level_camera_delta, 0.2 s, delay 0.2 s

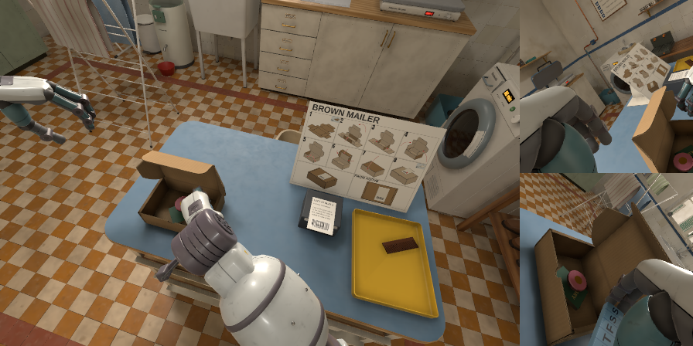R -107 599 295, 19 96 22, -50 -9 86, 105, tips 21 -7 153, 30 119 154, 6 119 154. L -432 410 436, 28 95 10, -84 30 -45, 56, tips 21 -20 153, 30 -96 155, 6 -97 155. Base. Camera 730, 4 79 61, 100 -5 0

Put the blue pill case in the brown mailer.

R411499508502480497485t501513502i500491501m500495500 L500500500500500500501t500500500i500500500 B500500500
